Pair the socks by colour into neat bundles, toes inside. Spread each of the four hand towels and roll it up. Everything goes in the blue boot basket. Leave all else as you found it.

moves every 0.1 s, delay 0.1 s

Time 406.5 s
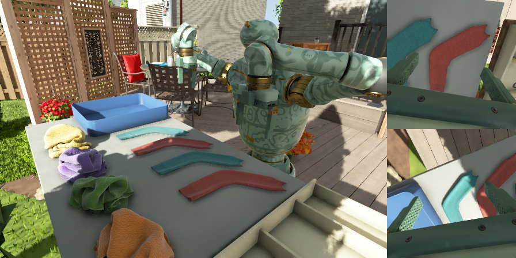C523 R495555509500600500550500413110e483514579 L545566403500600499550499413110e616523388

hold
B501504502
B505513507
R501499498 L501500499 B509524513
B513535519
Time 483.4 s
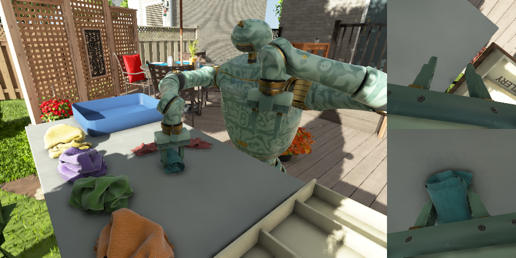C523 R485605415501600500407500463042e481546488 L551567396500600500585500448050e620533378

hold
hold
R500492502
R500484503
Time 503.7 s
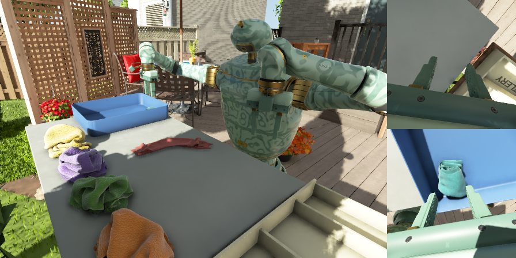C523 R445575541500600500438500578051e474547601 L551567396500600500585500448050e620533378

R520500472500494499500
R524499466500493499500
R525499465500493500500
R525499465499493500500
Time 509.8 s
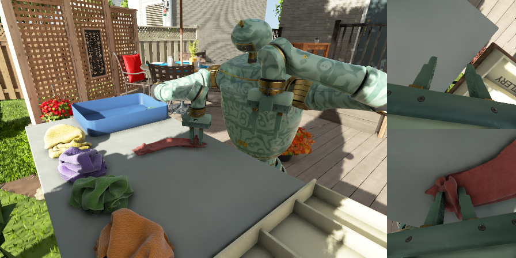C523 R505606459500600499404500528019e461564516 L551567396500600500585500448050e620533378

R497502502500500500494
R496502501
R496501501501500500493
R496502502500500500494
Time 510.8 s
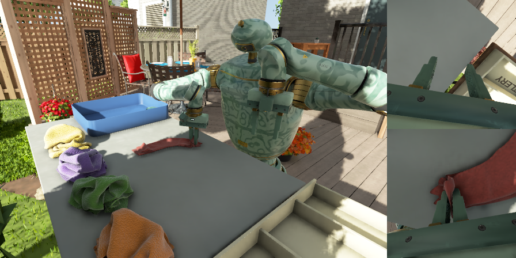C523 R503606460500600499404500528006e460564518 L551567396500600500585500448050e620533378

R498493501500501495500
R498491501500501494500
R498490502499501494500
R496490502497501491500
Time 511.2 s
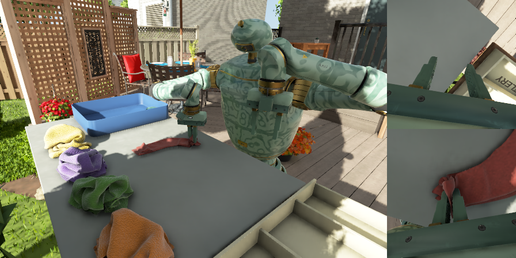C523 R502603460507600499404507528006e459564521 L551567396500600500585500448050e620533378

R494490502496500487500
R493489502496500486500
R493489502496500486500
R491492503496500485500
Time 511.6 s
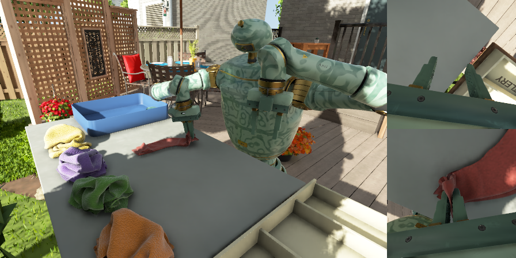C523 R499598461525597493408526528006e458568529 L551567396500600500585500448050e620533378

R489496504496500485500
R487497505495500485500
R488498505495500485500
R489501504496500487500
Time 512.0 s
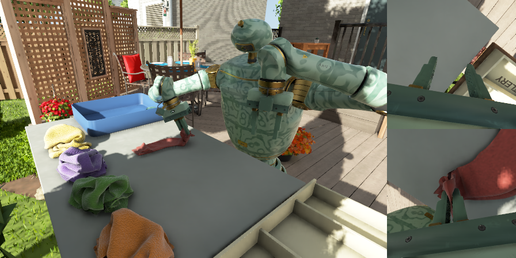C523 R494596463547587487416549525006e458574538 L551567396500600500585500448050e620533378

R488504504497500489500
R489505504498500490500
R489505504498500491500
R490508504498500493500
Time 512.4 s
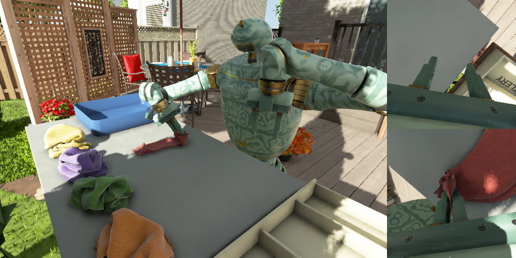C523 R489597464561578483426563522006e458578543 L551567396500600500585500448050e620533378

R492511503498500495500
R496508502
R499503501
hold
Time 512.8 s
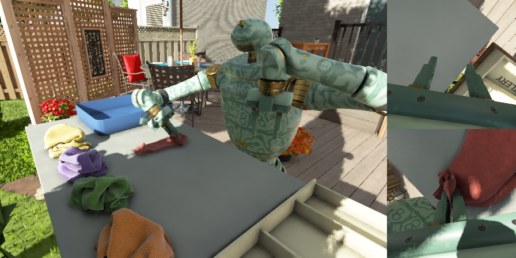C523 R486601465566573481430568521006e459580545 L551567396500600500585500448050e620533378

hold
hold
Re496491503
Re492479506
Re491473506
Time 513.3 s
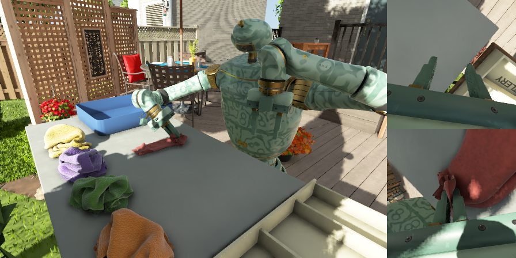C523 R486601465566573482430568521006e457575546 L551567396500600500585500448050e620533378

Re492471506
R499499501e493470504
Re495471503
Re496470501
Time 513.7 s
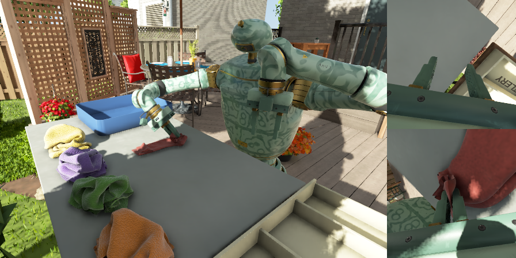C523 R486601465566573482430568521006e454563547 L551567396500600500585500448050e620533378

R500498500e497469500
Re498469498
Re499469497
Re501470495
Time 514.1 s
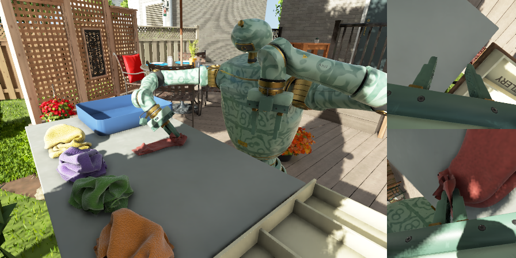C523 R486601465566573482430568521006e453549546 L551567396500600500585500448050e620533378

Re502471494
Re503473494
hold
R499499501
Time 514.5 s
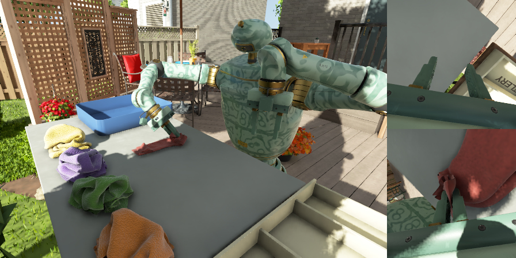C523 R486601465566573482430568522006e454539544 L551567396500600500585500448050e620533378

hold
hold
hold
R500499500499500501500
R498498500499500502511
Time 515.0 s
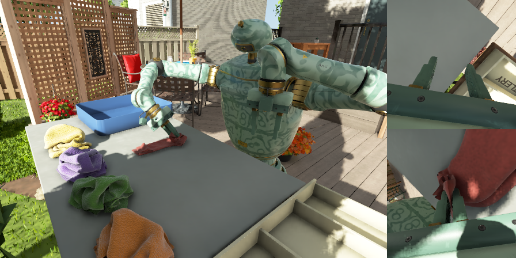C523 R485601465566573482430568521006e454539544 L551567396500600500585500448050e620533378

R497497501500500503500
R497497501501500503509
R498498501500500503500
R497498501500500503504
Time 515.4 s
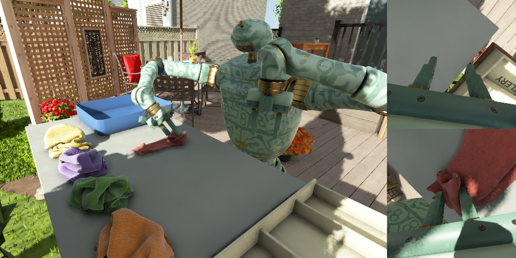C523 R484600465563576482427565521026e454537544 L551567396500600500585500448050e620533378

R495493502501500505500
R494488502502500507505
R493485502503500509500
R494486502503500509506
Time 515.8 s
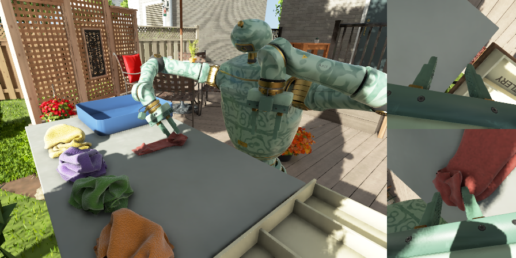C523 R482597466556581483422558523035e456532545 L551567396500600500585500448050e620533378

R500490501503500511500e507477494
R506493499504500514506e508475491
R508494498504500515500e510475488
R508495497504500515507e511476486
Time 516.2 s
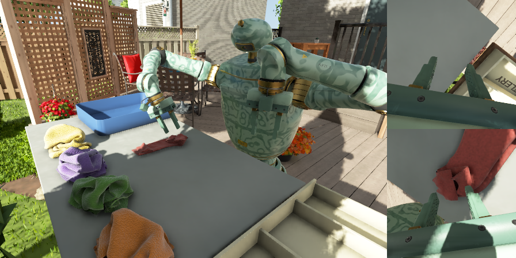C523 R482593466540591488413542525047e459522541 L551567396500600500585500448050e620533378

R508493497504500515500e512477485
R508493498505500514506
R508493498505500514500
R508494498504500514500
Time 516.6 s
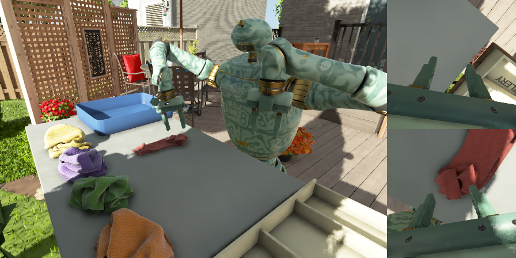C523 R485590465519598494406519528060e465512534 L551567396500600500585500448050e620533378

R505496499502500509500
hold
hold
hold
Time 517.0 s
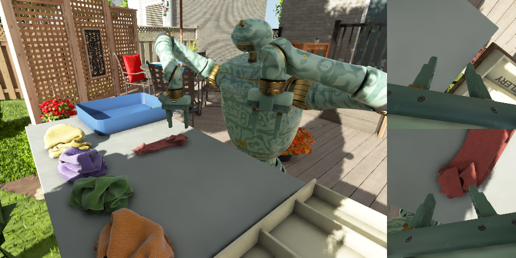C523 R487589464508600497404508528060e468508532 L551567396500600500585500448050e620533378

R504504500501497504503
R506509500502495509506
R506510501503494511500
R505510501503495510500
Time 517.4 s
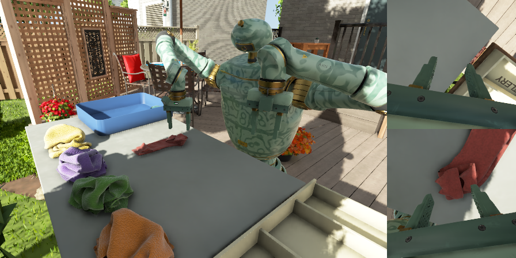C523 R489592464499600500403500523066e471506526 L551567396500600500585500448050e620533378

R503512501502497507500
R501514501501499504500
R500515501500500503500
R500514500500500503500
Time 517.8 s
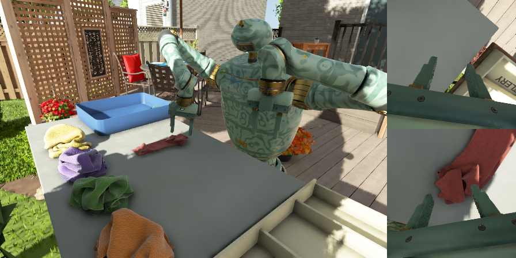C523 R489598465490599502402490520066e473507521 L551567396500600500585500448050e620533378

R500514500
R499514501500500502490
R497508501500500501500
R496502502500500499481
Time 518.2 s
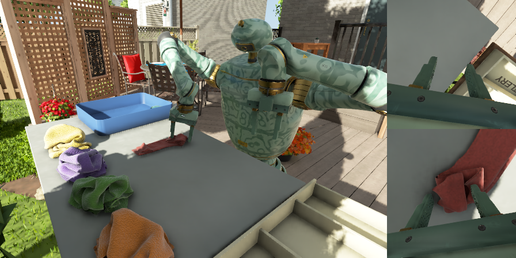C523 R489604465487599503403487520056e472509518 L551567396500600500585500448050e620533378

R495499502500500498500
R495499502499500497490
R495499501499500497500
R495499501500500498490
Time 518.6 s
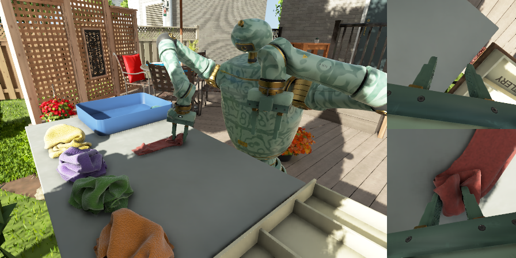C523 R487604465490600502402490520036e470510521 L551567396500600500585500448050e620533378

R495499502500500498500
R495499502499500497490
R495499502499500497500
R495499501499500497492
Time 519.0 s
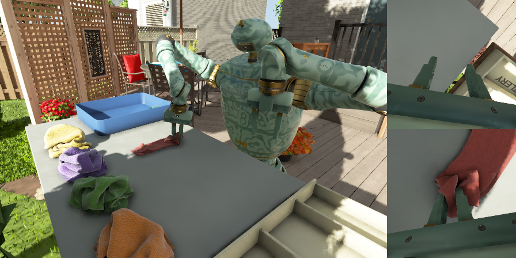C523 R484604466494600501402494520016e468511524 L551567396500600500585500448050e620533378

R495498501499500496492
R496497501499500496495
R498498501500500497495
hold
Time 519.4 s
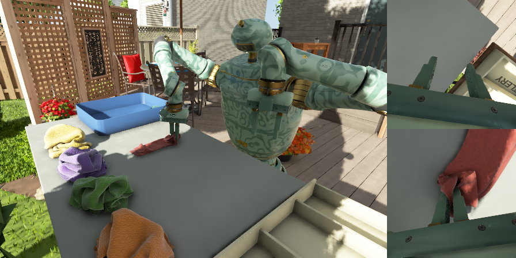C523 R482603466500600500402500520008e466513527 L551567396500600500585500448050e620533378

hold
hold
R499496501499498498500
R498492501499496496500
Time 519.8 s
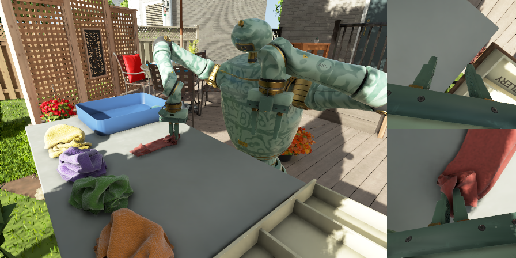C523 R482603466502600500402502518008e466513528 L551567396500600500585500448050e620533378

R498490501499496495500
R498491500499496495500
R497492499499493494500
R496493498500491493500
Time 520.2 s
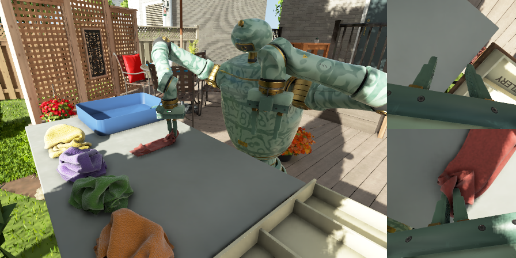C523 R481599466510600499401510510008e464515531 L551567396500600500585500448050e620533378

R495493498500490492500
R495493498500489492500
R495493497500489492500
R495493497500490492500
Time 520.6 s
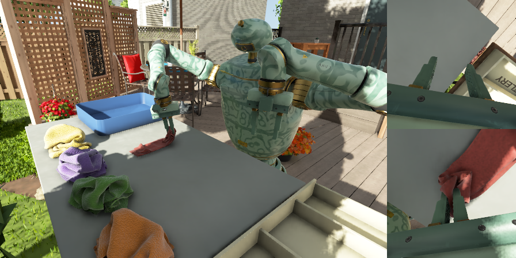C523 R478596464522598501403522494008e462518532 L551567396500600500585500448050e620533378

R495496497501490492500
R494497496502489492500
R494498495502489492500
R494498496502490492500
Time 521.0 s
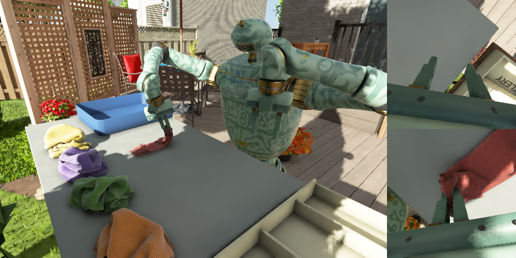C523 R476594462533594508408534480007e462521527 L551567396500600500585500448050e620533378

R494499496502490492500
R494499495502489492500
R493502495503489492500
R492505494503490492500
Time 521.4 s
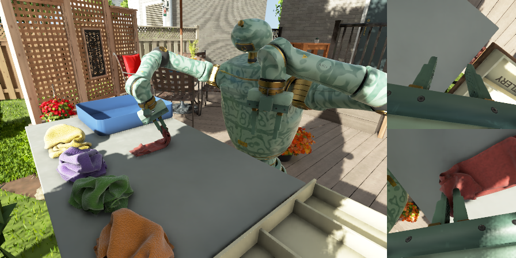C523 R472594460542589517417546467007e463526519 L551567396500600500585500448050e620533378

R492506494504491492500
R492506494504492492500
R494507496503494494500
R497508497502496496500e504517486
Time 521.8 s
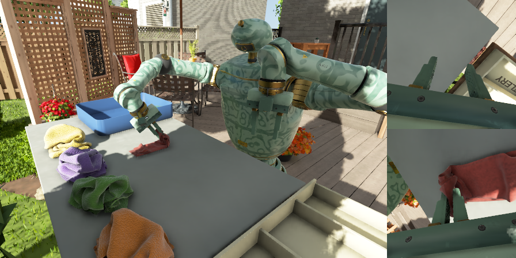C523 R469597457550582527427557461007e467533508 L551568396500600500585500448050e620533378

R499508498502497496500e503518489
R499507499502498496500e504515490
R499504500
hold
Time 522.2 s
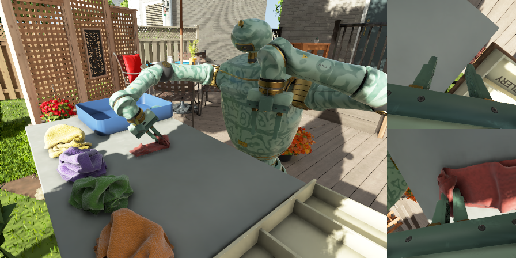C523 R468600457553579531432561460007e468539504 L551567396500600500585500448050e620533378

R501500501500499500500
R501499500
hold
hold
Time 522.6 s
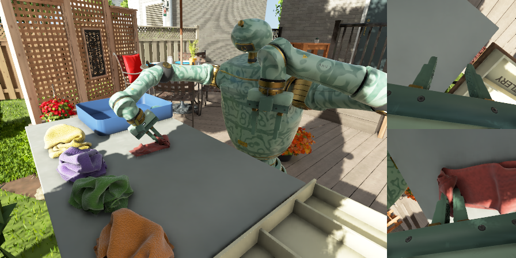C523 R468600457553579531432561460007e468539503 L551567396500600500585500448050e620533378

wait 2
R498499500499500501510
R497499499499500502511
R496499498498500502500
R496499497498500503510
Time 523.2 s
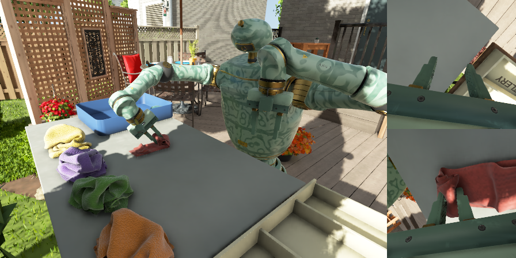C523 R467600456551581530431559459018e468539504 L551567396500600500585500448050e620533378

R496498498499500503500
R497497498499500503504
R496492497497500505500
R495486496495500507504
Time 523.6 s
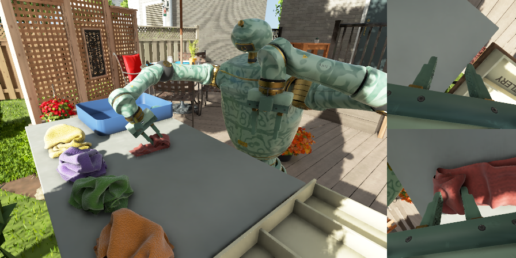C523 R465599455546584527427554457032e468537504 L551568396500600500585500448050e620533378

R494483496495500508500
R495484497495500508506
R501488500495500509500
R506492505494501511506
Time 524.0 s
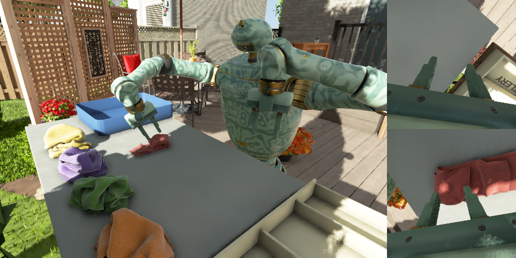C523 R463593453535591521421541454042e467529510 L551568396500600500585500448050e620533378

R509493507493501512500
R509493507493501512506
R509493507493501511500
R509493507493501511506
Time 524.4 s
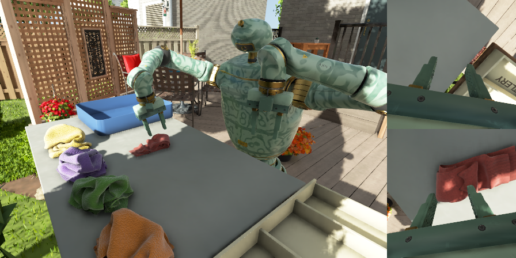C523 R467590456518598510415520452054e464522521 L551567396500600500585500448050e620533378

R509493507493501511500
R509493506494501511500
R506496504496501506500
hold
